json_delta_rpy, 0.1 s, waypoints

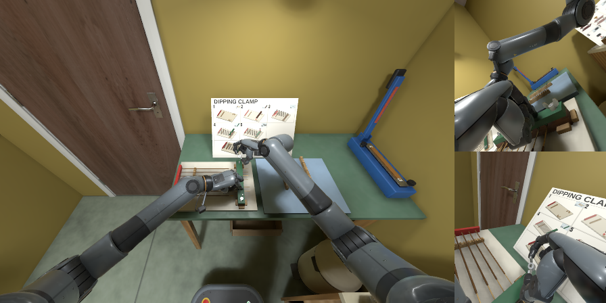R 648 -56 88, -5 41 -91, 88 45 15, 17, tips 17 22 108, 26 68 109, 6 44 67, -13 41 60. L 510 -52 53, 20 -58 -79, -26 75 -61, 0, tips 23 -44 81, 24 -49 124, 6 -44 75, -13 -40 67. Base. Head 0 46. Camera 156 0 648, 69 0 -73, 0 -100 0

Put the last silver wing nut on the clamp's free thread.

{"right": {"position": {"x": 0.1, "y": -0.3, "z": -1.8}, "rotation": {"roll": 2.8, "pitch": 3.5, "yaw": -3.5}, "grip": 0.03, "thumb": {"thumb_x": 0.4, "thumb_y": 1.5, "thumb_z": -0.7}, "index": {"index_x": 0.0, "index_y": -3.5, "index_z": -1.1}, "middle": {"middle_x": 0.0, "middle_y": 0.0, "middle_z": 0.4}, "ring": {"ring_x": 0.1, "ring_y": 0.0, "ring_z": -0.1}}, "left": {"position": {"x": 0.3, "y": -0.1, "z": -0.6}, "thumb": {"thumb_x": 0.3, "thumb_y": -0.2, "thumb_z": -0.3}, "index": {"index_x": 0.0, "index_y": -2.1, "index_z": 0.0}, "middle": {"middle_x": 0.0, "middle_y": -0.2, "middle_z": 0.0}, "ring": {"ring_x": 0.0, "ring_y": 0.0, "ring_z": -0.1}}, "base": {"forward": -0.8, "left": -0.2, "turn_left": 0.0}, "head": {"pan": 0.2, "tilt": 0.0}}
